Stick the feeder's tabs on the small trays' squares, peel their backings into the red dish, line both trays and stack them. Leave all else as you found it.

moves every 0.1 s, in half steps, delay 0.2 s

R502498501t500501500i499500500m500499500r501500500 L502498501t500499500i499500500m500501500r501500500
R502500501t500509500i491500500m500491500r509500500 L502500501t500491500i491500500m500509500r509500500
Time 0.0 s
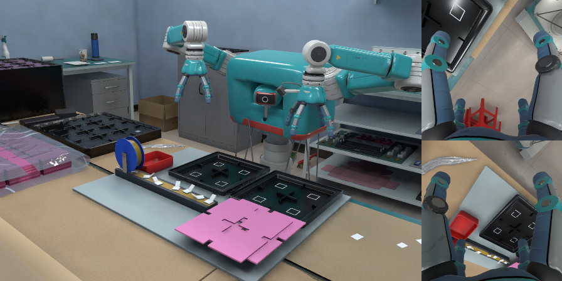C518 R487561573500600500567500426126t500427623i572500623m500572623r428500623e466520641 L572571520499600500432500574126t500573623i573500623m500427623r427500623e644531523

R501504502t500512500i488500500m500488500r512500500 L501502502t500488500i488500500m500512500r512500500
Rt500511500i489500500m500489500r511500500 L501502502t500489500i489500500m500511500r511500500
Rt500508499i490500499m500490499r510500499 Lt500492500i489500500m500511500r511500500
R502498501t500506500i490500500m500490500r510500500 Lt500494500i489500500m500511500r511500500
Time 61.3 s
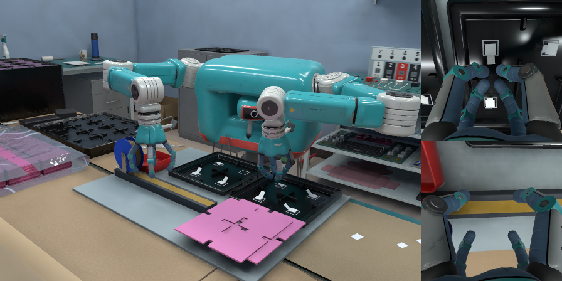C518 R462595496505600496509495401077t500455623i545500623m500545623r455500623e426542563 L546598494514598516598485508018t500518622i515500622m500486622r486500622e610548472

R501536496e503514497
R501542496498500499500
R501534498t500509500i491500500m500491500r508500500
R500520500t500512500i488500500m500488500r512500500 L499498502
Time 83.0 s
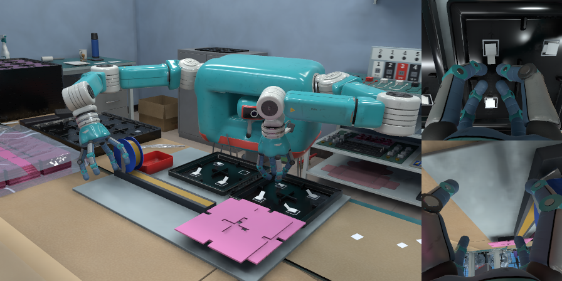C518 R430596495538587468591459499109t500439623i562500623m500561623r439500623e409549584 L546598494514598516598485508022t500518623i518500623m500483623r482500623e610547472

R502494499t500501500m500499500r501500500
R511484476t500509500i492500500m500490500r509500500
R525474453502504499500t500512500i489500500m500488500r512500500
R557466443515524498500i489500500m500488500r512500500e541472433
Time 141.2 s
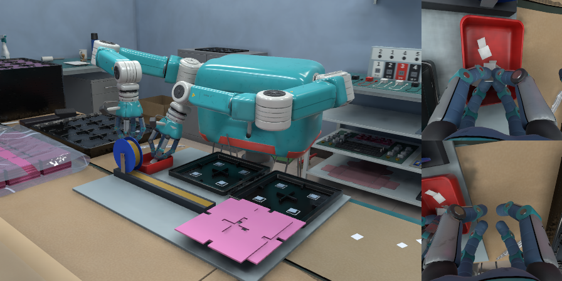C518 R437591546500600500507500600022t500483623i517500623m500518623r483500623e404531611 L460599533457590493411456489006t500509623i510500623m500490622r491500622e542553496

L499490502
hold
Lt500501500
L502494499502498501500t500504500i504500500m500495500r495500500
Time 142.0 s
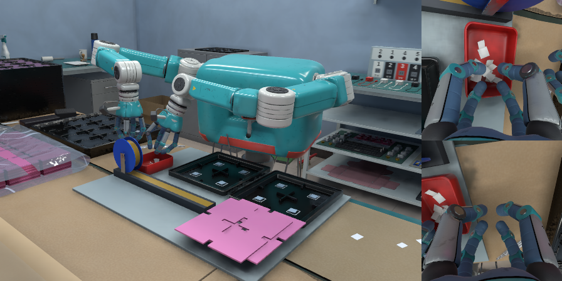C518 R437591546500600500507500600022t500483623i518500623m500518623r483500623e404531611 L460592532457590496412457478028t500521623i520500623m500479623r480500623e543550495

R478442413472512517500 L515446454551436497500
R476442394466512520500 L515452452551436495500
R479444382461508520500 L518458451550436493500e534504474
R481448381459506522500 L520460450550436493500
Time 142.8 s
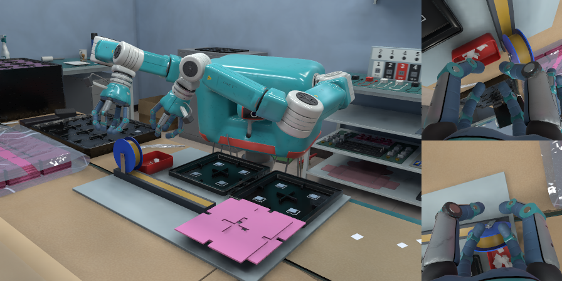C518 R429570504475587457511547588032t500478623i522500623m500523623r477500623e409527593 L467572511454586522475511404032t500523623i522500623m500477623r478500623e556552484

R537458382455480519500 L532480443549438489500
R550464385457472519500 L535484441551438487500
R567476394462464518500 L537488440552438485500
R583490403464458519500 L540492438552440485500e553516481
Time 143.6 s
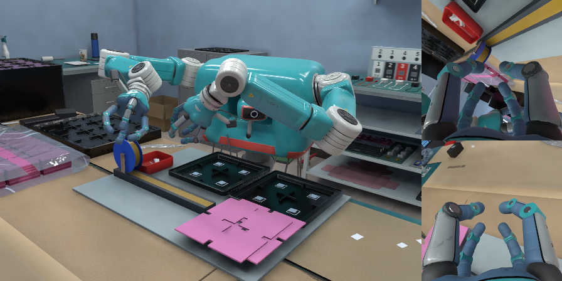C518 R454559455491542410464583542032t500478623i522500623m500523623r477500623e422535568 L482566485441572536559569458032t500523623i522500623m500477623r478500623e577560475

R601576474497452524500 L556510439554442484500
R594590482503454526500 L560512440554442484500
R583598492505460526500e555496459 L567516440556442486500
R567598498505466526500e558488462 L570520441556444486500
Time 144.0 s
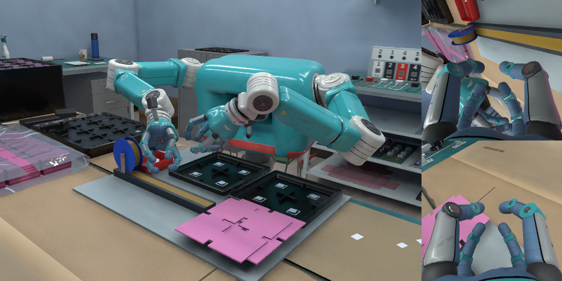C518 R477574447518538409438576520032t500478623i522500623m500523623r477500623e430542558 L494569471432564536573566518032t500523623i522500623m500477623r478500623e591565473

R543582502507478521500e547498472 L572524441558444485500
R522558502505488512500e530512481 L574524444558444485500
R512530503503494505500 L579528445558444487500
L583530448557446489500
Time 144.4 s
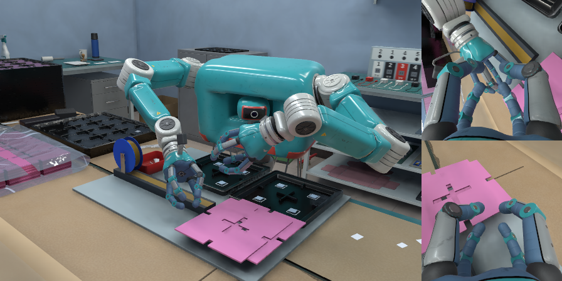C518 R490594446530546416423563508032t500478623i522500623m500523623r477500623e442542551 L510573458424557531559539571032t500523623i522500623m500477623r478500623e607570474

L584532451559446489500e577508523
L588536452559446489500e576502525
L592540453560446492500
L593542457560446494500
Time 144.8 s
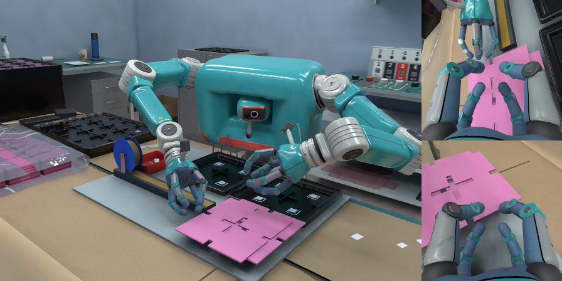C518 R491597446530547417422562507032t500478623i522500623m500523623r477500623e444543549 L528581446417552522524496597032t500523623i522500623m500477623r478500623e623573478

L592544461560448494500
L588548466555452495500
L569546476542462497500
L546538484527474499500
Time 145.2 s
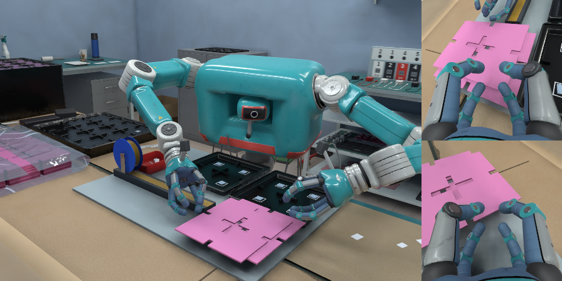C518 R491597446530547417422562507032t500478623i522500623m500523623r477500623e444543549 L548591436413548511485452587032t500523623i522500623m500477623r478500623e639574485

L521520493513488499500
L506506500504498499500
hold
hold
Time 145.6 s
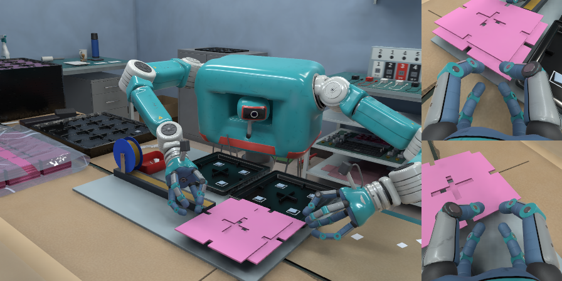C518 R491597446530547417422562507032t500478623i522500623m500523623r477500623e444543549 L556598432412547505471438573032t500523623i522500623m500477623r478500623e645575490

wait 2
R497510487
R497524472
R502526461
R507518458t500503500i497500500m500497500r503500500
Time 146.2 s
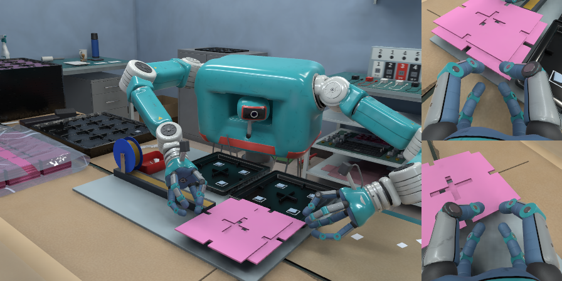C518 R491598445530547417422562507032t500478623i522500623m500523623r477500623e445544549 L556598433412547506472438573032t500523623i522500623m500477623r478500623e644575489

R509504469498500501500t500503499i495500498m500495498r506500498
R505496483t500503500i497500500m500497500r504500500
R502496494t500504500i496500500m500496500r505500500
Ri497500501
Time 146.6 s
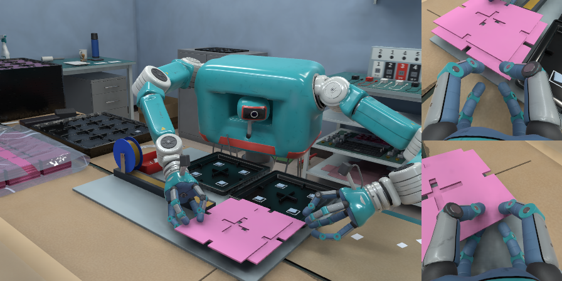C518 R492602437530547417422562507028t500480623i520500623m500521623r479500623e456547544 L556598433412547506472438573032t500523623i522500623m500477623r478500623e644575489

Rt500504500i496500500m500496500r505500500
Rt500504500i495500500m500496500r505500500
Rt500504500i495500500m500496500r505500500
Rt500504500i495500500m500496500r505500500
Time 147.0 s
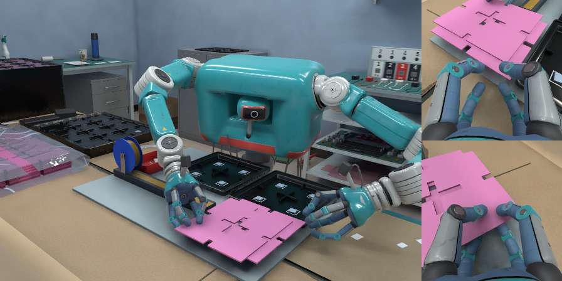C518 R492602436530547417422562506020t500483623i517500623m500517623r484500623e457547544 L556598433412547506472438573032t500523623i522500623m500477623r478500623e644575489

Rt500501500i495500500m500496500r505500500
Rt500499500i495500500m500495500r506500500
Ri500500499m500501500r506500500
Ri500500499r507500499
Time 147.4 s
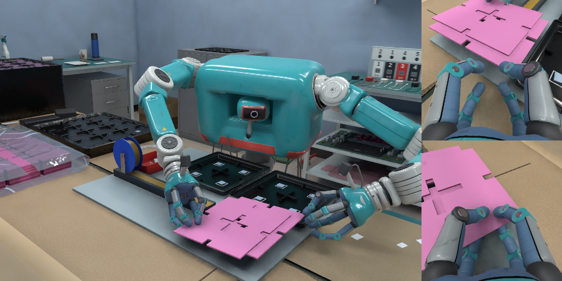C518 R492602436530547417422562506014t500487623i512500623m500514623r489500624e457547544 L556598433412547506472438573032t500523623i522500623m500477623r478500623e644575489

Rt500503499i496500498m500496498r503500498
Rt500506497i490500496m500491496r507500495
hold
Ri492500497m500493497
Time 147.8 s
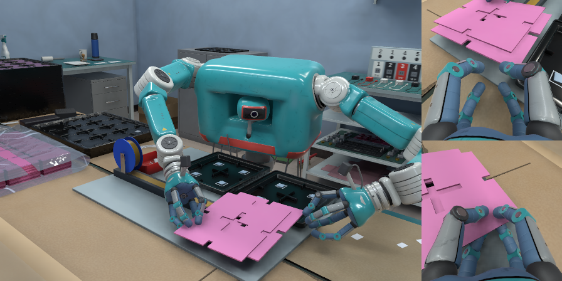C518 R492602436530547417422562506015t500485623i512500623m500513623r492500624e457548544 L556598433412547506472438573032t500523623i522500623m500477623r478500623e644575489

R501490502498500501500
R501482504493498504500i494500497
R498472506486498505500t500503499m500495498r505500497
R498466506480498505500i495500498
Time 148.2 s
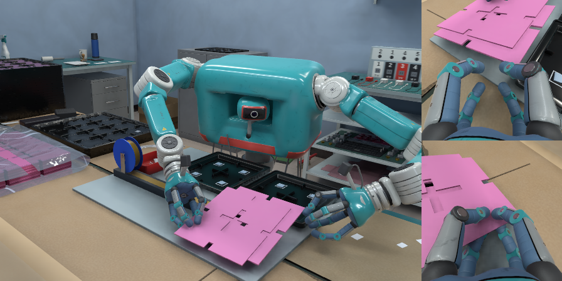C518 R492602436530546416422562506010t500487622i509500623m500511623r493500623e456548544 L556598433412547506472438573032t500523623i522500623m500477623r478500623e644575489

R497462503476496504500t500502500
R498462501477496502500e470540519
R500466500485498502500e485514508
R501464504e491484502
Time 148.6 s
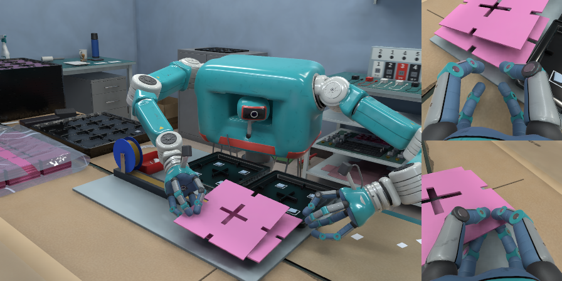C518 R491595437530535412420560496009t500488622i509500623m500510622r493500623e448555548 L556598433412547506472438573032t500523623i522500623m500477623r478500623e644575489

R493448525501502502500
R481430553504504507500
R472422577506504510500
R466422594508504510500
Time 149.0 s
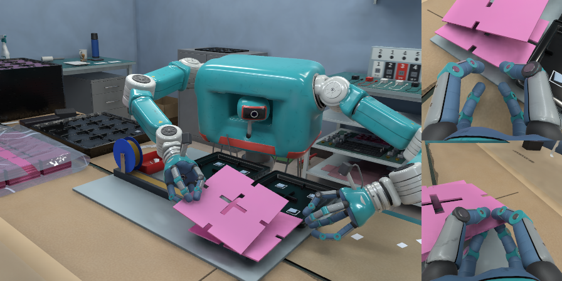C518 R491587439530530410419558493008t500488623i509500623m500510622r493500623e443551550 L556598432412547506472438573032t500523623i522500623m500477623r478500623e644575490

R459438609509504511500t500502499i494499497r505499498
R457458619509504513500t500503498i494499496m500496498r505499497
R455480625509504513500i493499496m500495498r506499497
R455494626509502511500i494499496r506499497e444464590
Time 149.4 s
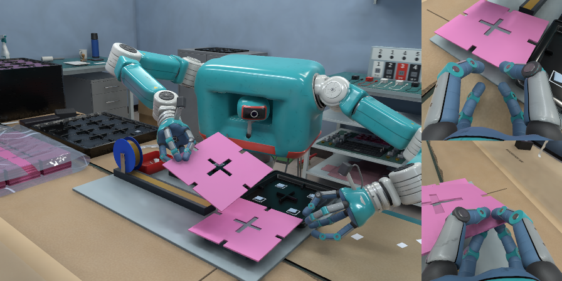C518 R483572458524537410414552498008t500488623i509500623m500510622r493500623e430529562 L556598433412547506472438573032t500523623i522500623m500477623r478500623e644575490

R455504626509502511500i494499497r506499498e447476593
R456510621508504510500i494499497r505499498e458478590
R465510598506502510500i494499497r506499497e471484575
R477508568506500508500i493499497r506499497e481492555
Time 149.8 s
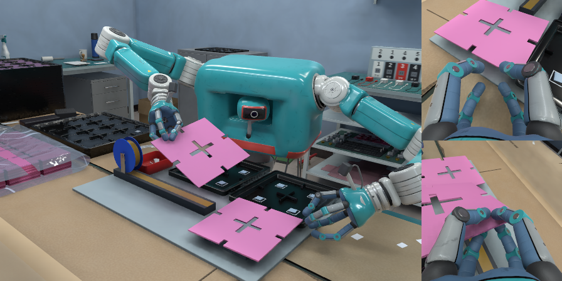C518 R472570486518544412410544503007t500489622i508500623m500509622r493500623e417519582 L556598433412547506472438573032t500523623i522500623m500477623r478500623e644575489

R488504534t500502499i494499497m500497498r505499497e490498528
R497502512i495499497r504499498e498500508
Ri495499497m500497499r504499498
Ri495499497r504499498
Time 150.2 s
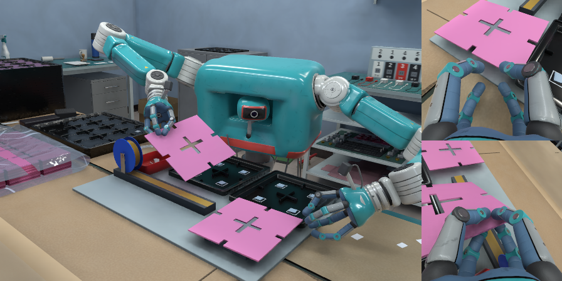C518 R467572501515548414408538506007t500489622i509500623m500509622r493500623e412517594 L556598433412547506472438573032t500523623i522500623m500477623r478500623e644575489

Ri495499498m500497499r504499498 L498498501
Ri495499498r504499498 L480508499
Ri495499498r504499498 L461518498
Ri495499497r504499498 L447520498
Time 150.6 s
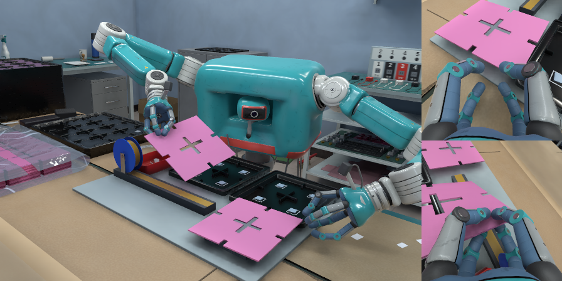C518 R467572501515548414408539506008t500489622i509500623m500510623r493500623e412517594 L556598433412547506472438573032t500523623i522500623m500477623r478500623e644575489

Ri495499497r504499498 L444516501t500497500i497500500m500503500r503500500
Ri495499497r504499498 L460508501t500497499i496500499m500504499r504500499
Ri495499497r504499498 L481502503t500497500i498500500m500503500r503500500
Ri495499497r504499498 L493498502t500496500i496500500m500504500r504500500
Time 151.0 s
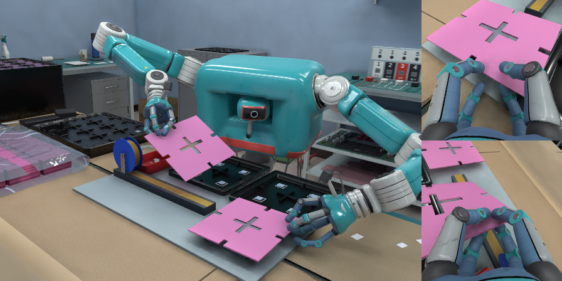C518 R466572501515548414408539506008t500489622i509500623m500510623r493500623e412517594 L545602432412547506472438573031t500522623i522500623m500477623r478500623e637579486

Ri495498498r504498498 Li497500501m500504501r504500501
Ri495498498r504498498 Lt500496500i496500500m500504500r504500500
Ri495498498m500497498r504498498 Lt500496500i496500500m500505500r505500500
Ri495498497r504498498 Lt500496500i495500500m500505500r505500500
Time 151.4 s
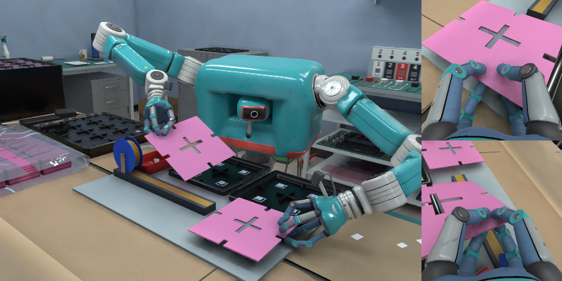C518 R467572501515548414408539506008t500489622i509500623m500510622r493500623e412517594 L543603432412547506472438573022t500518623i518500623m500482623r482500623e635580486

Ri495498497r504498498 Lt500496500i495500500m500505500r505500500
Ri495498497r504498498 Lt500501500i495500500m500505500r505500500
Ri495498498r504498498 Lt500501500i500500499m500506500r500500499
Ri495498498r504498498 Lm500504500
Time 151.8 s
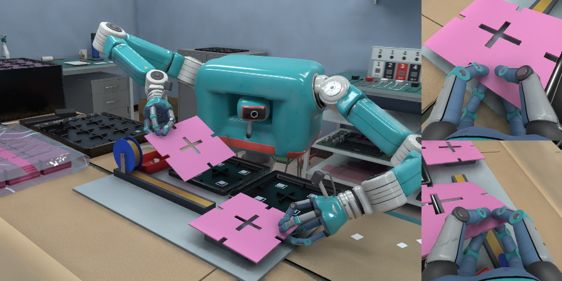C518 R467572501515548414408539506008t500489622i509500623m500510622r493500623e412517594 L543603432412547506472438573014t500514623i514500623m500487623r487500624e635580486

Ri495498498r504498498 Lt500495498i493500497m500505497r506500497
Ri495498497r504498498 Lt500493498i491500497m500506496r508500497
Ri495498497r504498498 L500494500t500494498i491500497
Ri495498497r504498498 L502490501497500503500
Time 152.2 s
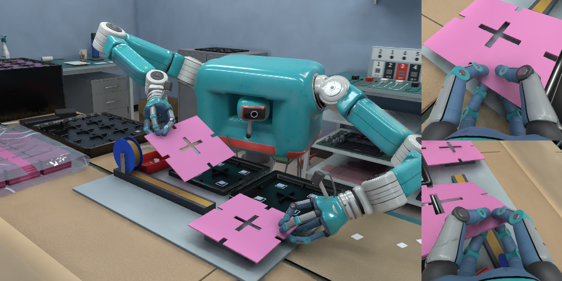C518 R467572501515548414408539506008t500489622i509500623m500510622r493500623e412517594 L543603432412547506472438573011t500515623i514500623m500490624r488500622e635580486

Ri495498498r504498498 L504482499494500507500
Ri495498498r504498498 L504472499490500514500t500499499i494500497m500504497r505500498
Ri495498498r504498498 L504464499488502520500i496500498r504500498e510506509
Ri495498497r504498498 L504466501490504522500i497500499r503500499
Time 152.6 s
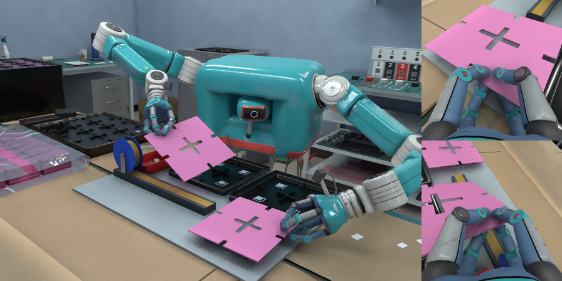C518 R467573501515548414408539506008t500489622i509500623m500510622r493500623e412517594 L543601432411545505473439574006t500511622i512500623m500491623r491500622e636580486

Ri495498497r504498498 L502464501490504520500i498500499m500503499
Ri495498497r504498498 L502468501494502513500
Ri495498498r504498498 L501466504496502505500
Ri495498498r504498498 L498456529491506495500
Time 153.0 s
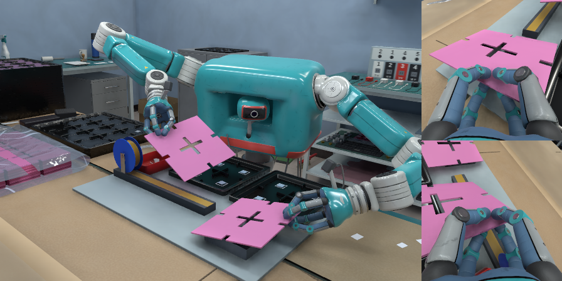C518 R467572501515548414408539506008t500489622i509500623m500510622r493500623e412517594 L543594432405531504484441579006t500511622i510500622m500491622r491500622e637583488

Ri495498498r504498498 L495442555483512487500
Ri495498497r504498498 L496432576478516481500
Ri495498497r504498498 L494428581476518481500
Ri495498497r504498498 L495438569480516484500
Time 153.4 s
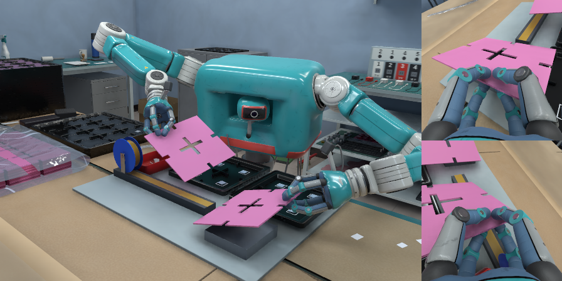C518 R467572501515548414408539506008t500489622i509500623m500510622r493500623e412517594 L543585438406534506487448584006t500511622i511500622m500491622r492500622e641578488

Ri495498498r504498498 L497456549486512490500
Ri495498498r504498498 L499476525493508496500
Ri495498498r504498498 L500492508r503500498
Ri495498498r504498498
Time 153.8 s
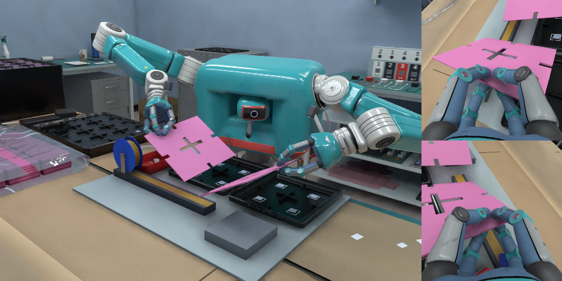C518 R467572501515548414408539506008t500489622i509500623m500510622r493500623e412517594 L542573452412546510491463592006t500511622i511500622m500491622r492500622e646566488

Ri495498497r504498498 Lm499502499
Ri495498497r504498498 Lm499502499 B499500501
Rt500501500i495498497r504498498 Lm499502499 B491500505
Ri495498498r504498498 Lm499502499 B476500512
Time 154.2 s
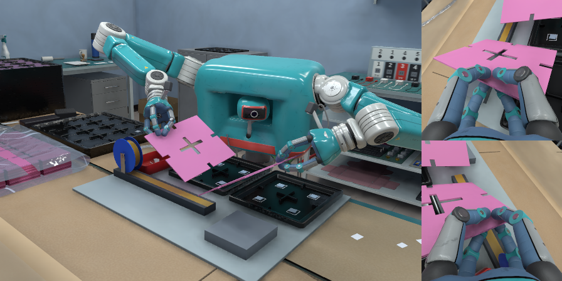C518 R467572501515548414408539506008t500489622i509500623m500510622r493500623e412517594 L542572453412546511492464593006t500511622i511500622m500491622r492500622e646566488

Ri495498498r504498498 Lm499502499 B462500520
Rt500502499i495498498r504498498 Lm499502499 B453500525
R502496501i495498497r504498498 L501496502m499502499 B450500529
Ri495498497r504498498 L502498501m499502499 B455501529
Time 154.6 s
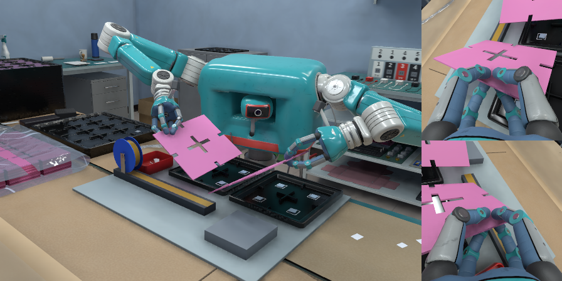C518 R473572508517548414408539503008t500488623i509500623m500510622r493500623e417517600 L550572462412546509490463593006t500511622i511500622m500491622r492500622e654566499

Ri495498497r504498498 Lm499502499 B466502525
Ri495498497r504498498 Lm499502499 B480502521
Ri495498498r504498498 Lm499502499
R497500497i495498498r504498498 Lm499502499
